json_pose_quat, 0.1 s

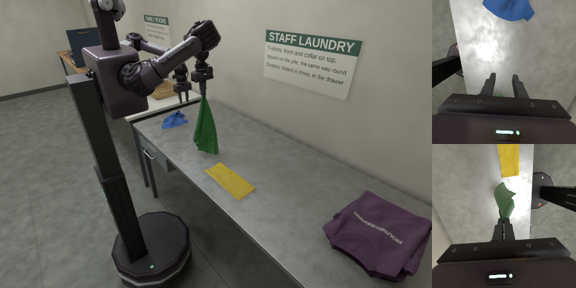R 453 -73 1215, 0 0 -100, -100 0 0, 2. L 487 227 1065, 0 1 -100, 100 -2 0, 37. Base. Camera -227 -1152 1693, 48 69 -54, 81 -59 -4
{"right": {"position": [0.453, -0.073, 1.215], "rotation": [0.000, -0.708, 0.706, 0.001], "gripper": 0.002}, "left": {"position": [0.487, 0.227, 1.065], "rotation": [0.003, -0.713, -0.702, -0.001], "gripper": 0.037}, "base": [0.000, 0.000, 0.000]}

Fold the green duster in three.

{"right": {"position": [0.452, -0.073, 1.215], "gripper": 0.004}}
